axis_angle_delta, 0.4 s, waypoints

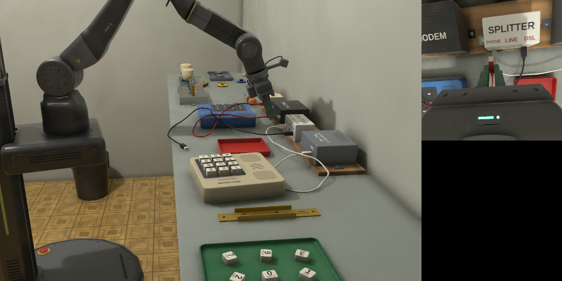R 677 -246 874, 35 -4 -94, -22 -98 -4, 11. Base. Camera 75 -1427 1242, 30 89 -33, 95 -32 0

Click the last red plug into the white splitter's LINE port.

position: -0.1 -4.3 -1.5; rotation: -0.11 -0.64 -0.76 0.7; gripper: 0.0
base: 0.0 0.0 0.0
